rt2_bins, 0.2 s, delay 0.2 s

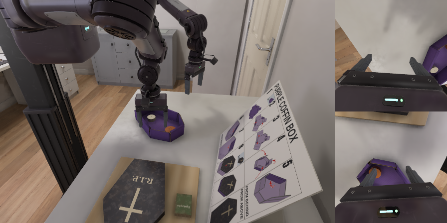R 344 -133 876, 0 0 -100, -100 6 0, 84. L 537 120 905, -1 0 -100, -62 -78 0, 110. Base. Camera 388 -748 1320, 2 84 -54, 100 -3 -2

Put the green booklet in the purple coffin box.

0 141 84 128 128 128 181 61 128 127 128 129 128 128 0 128 128 128
